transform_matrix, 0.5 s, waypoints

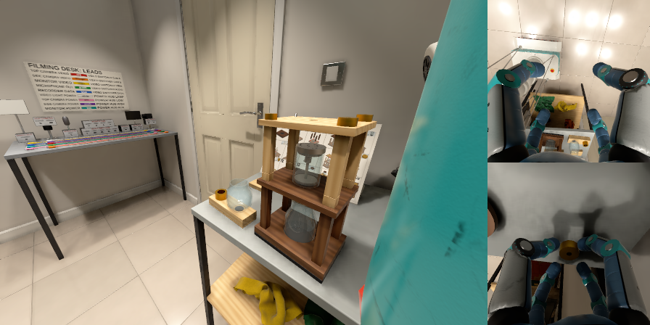R -42 -824 23, -22 -3 -98, -55 -82 15, 34, tips 0 -24 123, 23 0 123, 0 24 123, -23 0 123. L 307 320 383, 1 0 -100, 63 77 0, 77, tips 0 45 123, 45 0 123, 0 -46 123, -46 0 123. Base. Head -50 20. Camera 136 -71 335, 61 -72 -34, -77 -64 0
right matrix: 0.805 -0.552 -0.216 -0.042 -0.571 -0.820 -0.032 -0.824 -0.159 0.149 -0.976 0.023; gripper: 0.034; thumb: 0.000 -0.024 0.123; index: 0.023 0.000 0.123; middle: 0.000 0.024 0.123; ring: -0.023 0.000 0.123
left matrix: -0.774 0.633 0.005 0.307 0.633 0.774 -0.001 0.320 -0.005 0.002 -1.000 0.383; gripper: 0.077; thumb: 0.000 0.045 0.123; index: 0.045 0.000 0.123; middle: 0.000 -0.046 0.123; ring: -0.046 0.000 0.123
base: 0.000 0.000 0.000
head: -0.871 0.348

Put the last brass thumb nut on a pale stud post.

right matrix: 0.805 -0.552 -0.216 -0.045 -0.571 -0.821 -0.032 -0.825 -0.160 0.149 -0.976 0.013; index: 0.024 0.000 0.123; ring: -0.024 0.000 0.123
left matrix: -0.774 0.633 0.005 0.307 0.633 0.774 -0.001 0.319 -0.005 0.002 -1.000 0.383; gripper: 0.078
